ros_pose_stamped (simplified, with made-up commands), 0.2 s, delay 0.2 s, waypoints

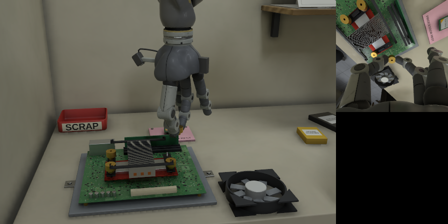R 562 95 115, 1 -2 -100, 12 -99 2, 16, tips 0 -21 175, 30 99 175, 0 18 177, -30 108 170. Base. Camera 202 707 398, 50 -80 -34, -85 -53 0
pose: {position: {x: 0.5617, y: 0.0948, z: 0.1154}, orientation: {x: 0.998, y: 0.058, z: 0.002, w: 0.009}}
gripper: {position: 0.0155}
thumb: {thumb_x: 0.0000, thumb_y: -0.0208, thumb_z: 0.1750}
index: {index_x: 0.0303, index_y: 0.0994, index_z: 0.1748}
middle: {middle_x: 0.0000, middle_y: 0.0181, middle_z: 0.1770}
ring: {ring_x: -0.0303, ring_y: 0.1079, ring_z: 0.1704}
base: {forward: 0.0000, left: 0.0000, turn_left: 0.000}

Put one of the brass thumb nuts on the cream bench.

pose: {position: {x: 0.5212, y: 0.0665, z: 0.1192}, orientation: {x: 0.999, y: -0.036, z: -0.001, w: 0.009}}
gripper: {position: 0.0012}
thumb: {thumb_x: 0.0000, thumb_y: -0.0082, thumb_z: 0.1702}
index: {index_x: 0.0303, index_y: 0.0992, index_z: 0.1750}
middle: {middle_x: 0.0000, middle_y: -0.0017, middle_z: 0.1691}
ring: {ring_x: -0.0303, ring_y: 0.1087, ring_z: 0.1698}
base: {forward: -0.0004, left: 0.0000, turn_left: 0.001}
